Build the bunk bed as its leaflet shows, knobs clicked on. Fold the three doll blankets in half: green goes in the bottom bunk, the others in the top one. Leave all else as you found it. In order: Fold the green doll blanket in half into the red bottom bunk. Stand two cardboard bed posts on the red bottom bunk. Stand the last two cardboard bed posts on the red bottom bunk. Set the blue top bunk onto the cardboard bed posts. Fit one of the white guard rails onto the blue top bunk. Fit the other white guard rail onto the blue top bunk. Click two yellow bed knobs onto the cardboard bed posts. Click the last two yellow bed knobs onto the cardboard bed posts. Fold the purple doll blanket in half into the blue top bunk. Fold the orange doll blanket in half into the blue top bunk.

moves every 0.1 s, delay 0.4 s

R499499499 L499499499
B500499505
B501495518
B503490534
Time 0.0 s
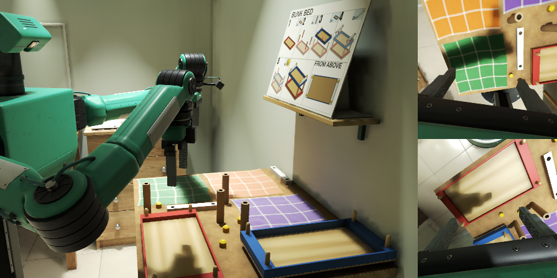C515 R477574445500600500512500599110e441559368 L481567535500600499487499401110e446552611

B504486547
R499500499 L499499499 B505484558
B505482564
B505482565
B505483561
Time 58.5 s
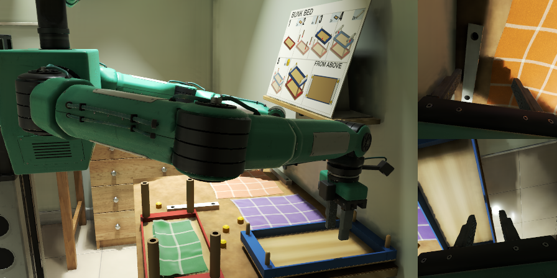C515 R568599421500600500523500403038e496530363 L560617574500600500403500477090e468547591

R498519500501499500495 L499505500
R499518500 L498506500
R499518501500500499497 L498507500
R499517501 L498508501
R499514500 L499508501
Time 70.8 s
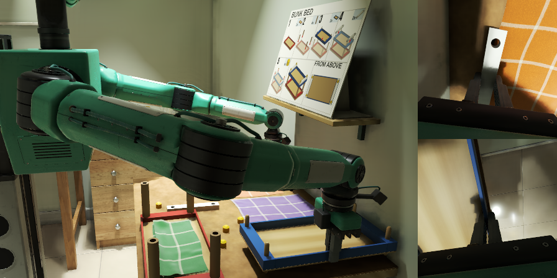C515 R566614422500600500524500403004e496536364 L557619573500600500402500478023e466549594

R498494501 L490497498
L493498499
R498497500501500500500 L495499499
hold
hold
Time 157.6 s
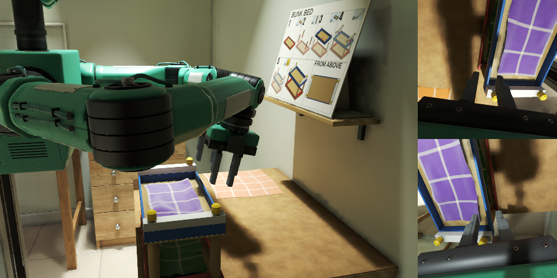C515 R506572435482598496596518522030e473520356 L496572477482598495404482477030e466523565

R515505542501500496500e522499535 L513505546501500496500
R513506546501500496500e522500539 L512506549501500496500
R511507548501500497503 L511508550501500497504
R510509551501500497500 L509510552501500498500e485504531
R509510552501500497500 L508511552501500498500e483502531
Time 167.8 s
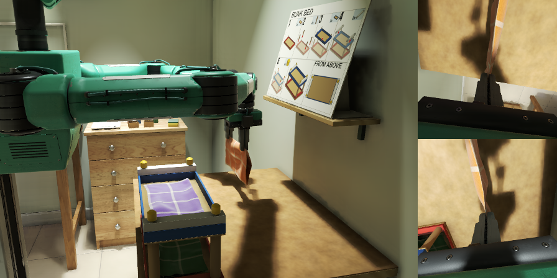C515 R524579520504600500597496524002e497520428 L514579560504600501403504477002e438525615

R499483465499501501500 L499483464499500501500
R498484465 L499484465
R498485465499500501500 L498486465500500501500
R498487466 L497487466500500501500
R497489467499500502500 L497488467
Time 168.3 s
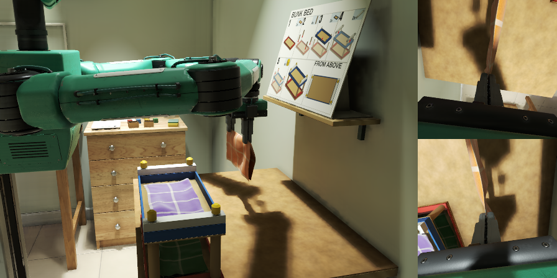C515 R524568502502600501597498523002e497516410 L514568542502600501403502477002e447520605

R497490466 L497490466499500501500
R497491465500500502500e491496472 L496492465e514494473
R497491462500500502500 L497492462500500501500e515493469
R497491459499500502500 L497491459500500502500e514494467
R497492458499500502500 L497492458499500502500
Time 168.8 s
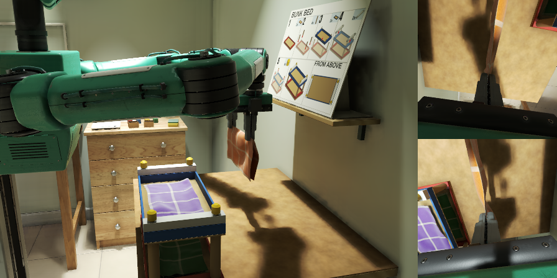C515 R524561483499600499597501523002e493514393 L514561523500600500403500477002e455517592

R497492458499500503500 L497493458499500502500
R496492459499500503500 L496493459499500502500
R494493461499500503500 L495493461499500502500
R492493464 L493494464499500502500
R491494467499500502500 L491495467499500502500e505497471
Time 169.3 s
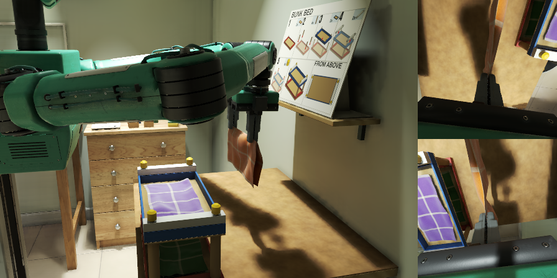C515 R523557460496600499597504523002e485513375 L513557500496600499403496477002e462514574

R489495472499500503500 L489495473499500502500
R487496478499500504500 L486496479499500502500
R483496486498500503500 L483497485499500503500
R479497492498500503500 L480498491499499503500
R474497494499500503500 L474498494499500503500
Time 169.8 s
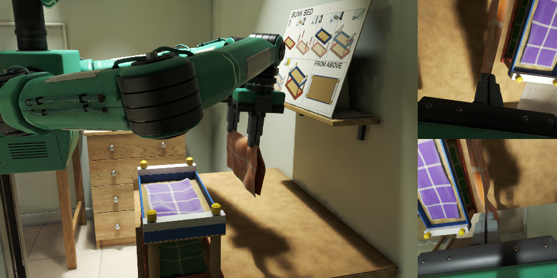C515 R520554439491600498597509523002e476514361 L510554479491600498403491477002e466512558

R469497494500500503500e488499487 L468498494499500503500
R464497493499500504500 L464498493499500504500
R461498492499500504500 L461498492499500504500e500501502
R461499492499500504500 L461499492499500504500e500500501
R462498492499500504500 L462499493499500503500
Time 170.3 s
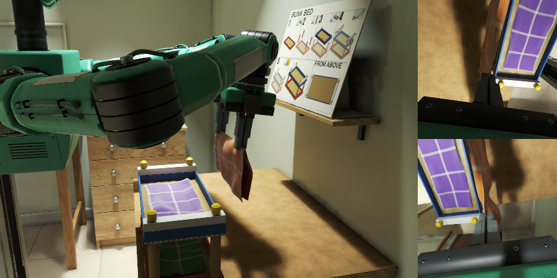C515 R510553432486599496596515523002e470514354 L499553472486599497404486477002e466513557

R463498493 L463499493499500503500
R464499494500500503500 L464500493499500503500
R465501494500500503500 L464502493500500503500
R466502494499500503500 L465503493500500503500
R468502494499500503500 L468503494499500503500e501503496
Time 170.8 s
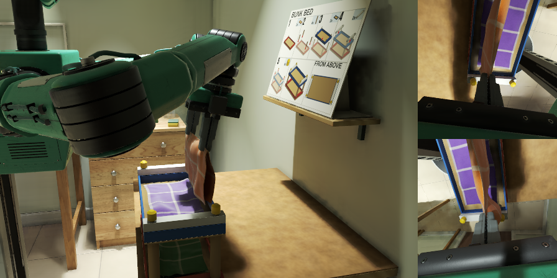C515 R489552427480598494595521523002e462516345 L479553467481598495405480477002e466514559

R471502495 L472503495e500500498
R477502497500501502500e489501493 L478502497e501503497
R484501497 L484501498500500501500e501504496
R492500499 L491500499e500500499
hold
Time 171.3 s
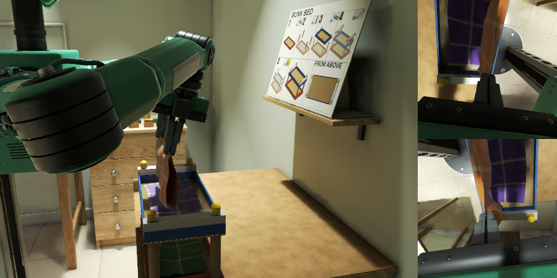C515 R471553423476597494594525523002e454518339 L461555463476597494406475477002e467515557

hold
hold
R498499501
hold
R498499502 L498500501
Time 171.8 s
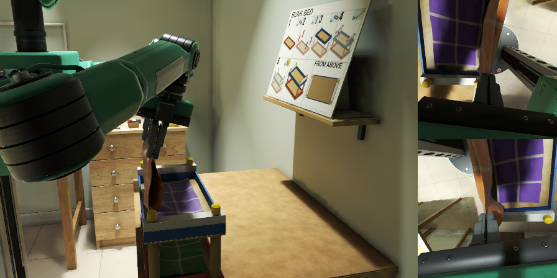C515 R466554421474596494594527522002e452518338 L455556461475597494406474477002e467516557

R498499503 L498500502
hold
hold
hold
hold
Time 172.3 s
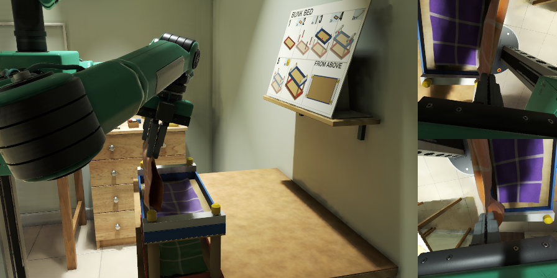C515 R465554422474596494594527522002e452518338 L455556462475597494406475477002e467516557

hold
hold
hold
hold
hold
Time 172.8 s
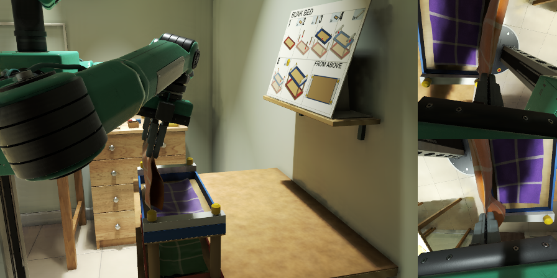C515 R465554422474596494594527522002e452518338 L455556462475597494406474477002e467516557

hold
hold
hold
hold
hold
R499502501 L499502501
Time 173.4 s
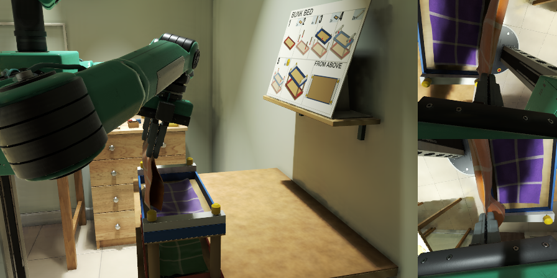C515 R465554422474596494594527522002e452518338 L455556462475597494406474477002e467516557

R499506501 L499504501
R499509500 L500507501
R499510500500499499500 L500509501
R500512501 L501510501
R501513502500500500500e500501499 L502511502
R502513502 L503512502
R502512502 L504512502499501501500
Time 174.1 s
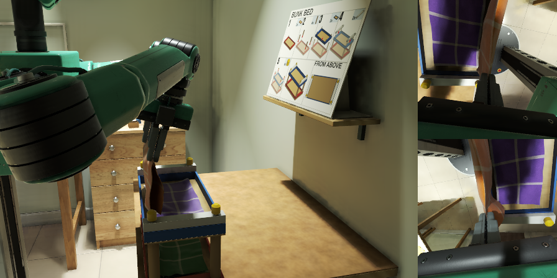C515 R465558422474596494594527522002e452519338 L455558462475597494406474477002e467518557

R504512502 L506512502
R506512502 L507511502
R508511503500500501500 L507511503
R508511503 L507512503500500501500
R508511503500500501500 L508511503
